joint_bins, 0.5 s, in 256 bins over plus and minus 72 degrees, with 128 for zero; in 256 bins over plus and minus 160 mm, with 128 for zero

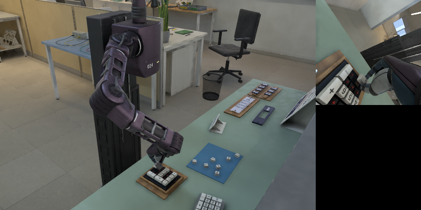R joints 69 61 -111 94 115 -74 -156, 303 -253 814, 1 31 -95, -99 14 3, 5, tips 12 26 105, 13 51 106, 5 36 60, -8 34 53, -18 33 48. Torso joints 711. Base. Camera 735 -940 1502, -47 75 -47, 85 53 1

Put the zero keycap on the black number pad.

126 126 128 125 128 129 126 4 128 127 128 128 129 128 128 128 127 128 128 128 128 128 128 128 128 128 128
